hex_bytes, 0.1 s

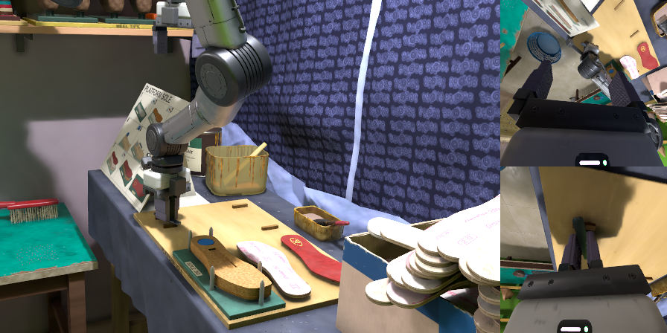R -166 459 1193, 0 100 0, 69 0 72, 13. L -156 105 1303, 0 100 0, 88 0 -48, 94. Camera 493, 1 27 96, 100 -5 0

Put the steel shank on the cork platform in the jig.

7DF7F476080480080DE6E800800800800800800000
